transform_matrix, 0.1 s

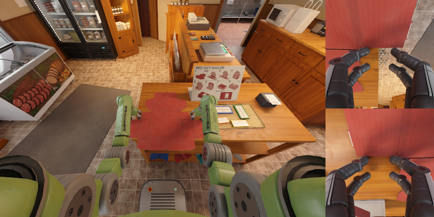R 595 -274 879, 23 0 -97, 1 100 0, 39, tips 19 -28 146, 18 27 146, -18 28 147, -18 -28 147. L 601 223 879, 23 -2 -97, 1 100 -1, 40, tips 18 28 147, 18 -27 147, -18 -28 147, -18 28 147. Base. Head 0 52. Camera 108 0 1606, 62 0 -79, 0 -100 0
right matrix: -0.974 0.014 0.225 0.595 0.015 1.000 0.001 -0.274 -0.225 0.004 -0.974 0.879; gripper: 0.039; thumb: 0.019 -0.028 0.146; index: 0.018 0.027 0.146; middle: -0.018 0.028 0.147; ring: -0.018 -0.028 0.147
left matrix: -0.973 0.015 0.232 0.601 0.012 1.000 -0.015 0.223 -0.232 -0.012 -0.973 0.879; gripper: 0.040; thumb: 0.018 0.028 0.147; index: 0.018 -0.027 0.147; middle: -0.018 -0.028 0.147; ring: -0.018 0.028 0.147
base: 0.000 0.000 0.000
head: 0.000 0.902

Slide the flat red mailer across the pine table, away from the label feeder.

right matrix: -0.977 0.012 0.214 0.585 0.012 1.000 -0.003 -0.273 -0.214 -0.001 -0.977 0.873; gripper: 0.044; thumb: 0.018 -0.028 0.146; index: 0.018 0.032 0.148
left matrix: -0.977 0.012 0.212 0.592 0.010 1.000 -0.010 0.224 -0.212 -0.008 -0.977 0.874; gripper: 0.043; index: 0.018 -0.030 0.148; middle: -0.018 -0.028 0.146; ring: -0.018 0.028 0.146
